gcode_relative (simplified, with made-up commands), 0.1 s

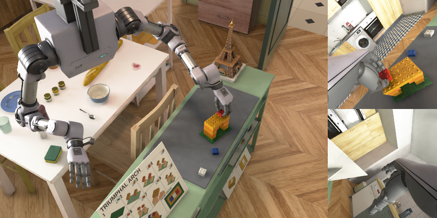R 454 -291 1103, 54 -45 -71, 79 -1 61, 96, tips 15 -12 123, 26 105 124, 5 106 125, -16 106 122, -40 102 103. L 401 522 936, 0 0 -100, -99 -11 0, 25, tips 15 -29 124, 22 -68 125, 5 -69 124, -12 -43 56, -28 -40 51. Base. Camera 1311 -481 2356, -57 40 -72, 59 80 -3

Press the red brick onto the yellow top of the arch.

T2 G91 G1 X0.7 Y-0.3 Z-1.7 A0.0 B0.0 C0.0 S10.4
